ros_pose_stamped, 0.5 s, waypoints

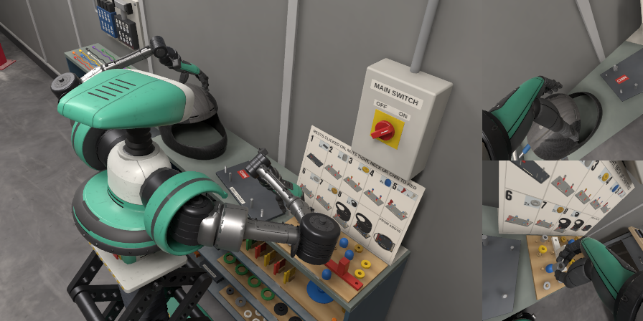R 451 -161 114, 0 -2 -100, 76 -65 1, 14, tips 15 31 124, 24 61 126, 6 59 124, -10 43 56, -22 42 51. L 464 379 311, -1 1 -100, -99 16 1, 96, tips 15 12 123, 21 -106 124, 4 -106 125, -13 -107 122, -28 -104 102. Base. Camera -300 -809 1095, 50 60 -62, 76 -65 0
right_pose: {position: {x: 0.4508, y: -0.1605, z: 0.1137}, orientation: {x: 0.909, y: 0.417, z: -0.002, w: 0.008}}
right_gripper: {position: 0.0137}
right_thumb: {thumb_x: 0.0152, thumb_y: 0.0313, thumb_z: 0.1239}
right_index: {index_x: 0.0237, index_y: 0.0613, index_z: 0.1255}
right_middle: {middle_x: 0.0062, middle_y: 0.0586, middle_z: 0.1243}
right_ring: {ring_x: -0.0105, ring_y: 0.0432, ring_z: 0.0561}
right_little: {little_x: -0.0219, little_y: 0.0416, little_z: 0.0513}
left_pose: {position: {x: 0.4644, y: 0.3787, z: 0.3109}, orientation: {x: 0.647, y: -0.762, z: -0.005, w: 0.001}}
left_gripper: {position: 0.0960}
left_thumb: {thumb_x: 0.0151, thumb_y: 0.0120, thumb_z: 0.1231}
left_index: {index_x: 0.0211, index_y: -0.1057, index_z: 0.1242}
left_middle: {middle_x: 0.0040, middle_y: -0.1062, middle_z: 0.1253}
left_ring: {ring_x: -0.0125, ring_y: -0.1069, ring_z: 0.1216}
left_little: {little_x: -0.0281, little_y: -0.1044, little_z: 0.1022}
base: {forward: 0.0000, left: 0.0000, turn_left: 0.000}

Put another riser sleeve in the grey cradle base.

right_pose: {position: {x: 0.4604, y: -0.0330, z: 0.1138}, orientation: {x: 0.861, y: 0.508, z: -0.001, w: 0.007}}
right_gripper: {position: 0.0000}
right_thumb: {thumb_x: 0.0170, thumb_y: 0.0405, thumb_z: 0.1214}
right_index: {index_x: 0.0226, index_y: 0.0536, index_z: 0.1237}
right_middle: {middle_x: 0.0062, middle_y: 0.0564, middle_z: 0.1237}
right_ring: {ring_x: -0.0103, ring_y: 0.0430, ring_z: 0.0561}
right_little: {little_x: -0.0215, little_y: 0.0416, little_z: 0.0514}
left_pose: {position: {x: 0.4642, y: 0.3788, z: 0.3109}, orientation: {x: 0.647, y: -0.762, z: -0.005, w: 0.001}}
base: {forward: -0.0001, left: 0.0000, turn_left: 0.000}
